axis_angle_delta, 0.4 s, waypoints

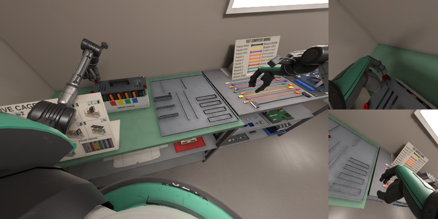R 609 -274 236, 0 -1 -100, 96 27 -1, 28, tips 15 25 124, 24 68 125, 7 68 125, -10 40 66, -21 39 60. L 507 580 184, 1 0 -100, 0 -100 0, 16, tips 15 -31 124, 24 -62 125, 6 -61 125, -10 -40 66, -22 -39 59. Base. Head 17 49. Camera 85 22 572, 61 19 -77, 28 -96 -1

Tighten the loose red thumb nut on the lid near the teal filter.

right position: 0.0 0.0 0.0; rotation: 0.91 0.38 0.18 0.1; thumb: 0.0 0.0 0.0; index: 0.0 -0.1 0.0; middle: 0.0 0.0 0.0; ring: 0.0 0.0 0.0; little: 0.0 0.0 0.0
left position: 0.0 -0.2 0.0; rotation: 0.03 0.06 1.00 7.3; gripper: 1.3; thumb: 0.0 0.1 0.0; index: 0.0 0.7 0.0; middle: 0.0 0.0 0.0; ring: 0.0 0.0 -0.1; little: 0.0 0.0 0.0
base: 0.0 0.0 0.0
head: 0.0 -0.1
